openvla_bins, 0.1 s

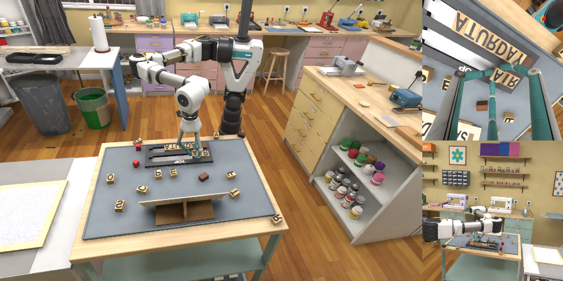R -84 57 1007, -2 73 68, 98 -10 14, 24, tips 0 -4 199, 23 13 199, -22 12 199. Base. Camera 721, 6 -77 -63

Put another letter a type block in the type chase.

128 128 129 126 128 127 14 128 128 128 128 128 128 128 128 128 128 128 128
